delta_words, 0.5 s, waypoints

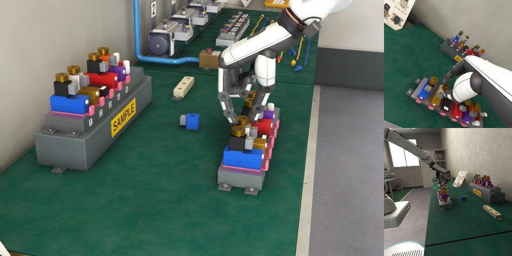R 111 397 939, 0 100 -2, -97 0 25, 3, tips 10 49 177, 33 83 179, 9 63 100, -14 58 88, -31 57 79. Base. Camera 517, 1 41 91, 100 -2 0

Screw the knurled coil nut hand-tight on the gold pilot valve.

R right 0 close 3t514503498i490497498m500500500r500500500l501500500 B500500500
